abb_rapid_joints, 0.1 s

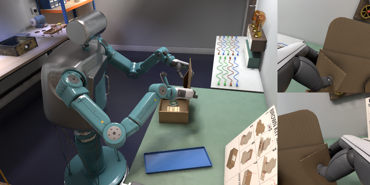R joints 66 33 -50 105 37 -55 94, 638 -48 933, 21 79 -58, 97 -26 0, 2, tips 15 41 120, 19 56 122, 5 59 122. L joints 48 22 -18 108 38 -68 68, 636 117 934, 24 -78 -58, -96 -30 1, 19, tips 14 -31 123, 21 -64 125, 4 -66 125. Torso joints 193. Base. Camera 569 -1071 1582, -16 84 -52, 99 13 -8
T_ROB_R: MoveAbsJ [65.7,32.8,-50.1,105.2,36.8,-54.6,93.6], vmax, fine, tool0;
T_ROB_R: g_MoveTo 1.5;
T_ROB_R: Set_thumb [15.3,41.1,119.7];
T_ROB_R: Set_index [19.0,56.2,122.4];
T_ROB_R: Set_middle [4.7,59.1,122.0];
T_ROB_L: MoveAbsJ [47.5,22.5,-18.0,108.2,38.0,-68.1,67.8], vmax, fine, tool0;
T_ROB_L: g_MoveTo 19.3;
T_ROB_L: Set_thumb [14.2,-30.7,123.0];
T_ROB_L: Set_index [21.0,-63.8,124.7];
T_ROB_L: Set_middle [4.1,-66.2,124.6];
Set_torso [192.5];
Set_base [0.0,0.0,0.0];

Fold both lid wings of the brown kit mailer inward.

T_ROB_R: MoveAbsJ [65.9,32.4,-50.1,104.9,36.5,-54.7,93.6], vmax, fine, tool0;
T_ROB_R: g_MoveTo 0.0;
T_ROB_R: Set_thumb [19.0,61.2,109.8];
T_ROB_R: Set_index [19.7,35.6,113.4];
T_ROB_R: Set_middle [4.6,51.8,120.0];
T_ROB_L: MoveAbsJ [47.7,22.1,-18.2,107.9,37.7,-68.0,68.0], vmax, fine, tool0;
T_ROB_L: g_MoveTo 14.0;
T_ROB_L: Set_thumb [15.3,-34.2,122.5];
T_ROB_L: Set_index [21.0,-61.3,124.1];
T_ROB_L: Set_middle [4.1,-63.7,124.1];
Set_base [0.0,0.2,0.0];
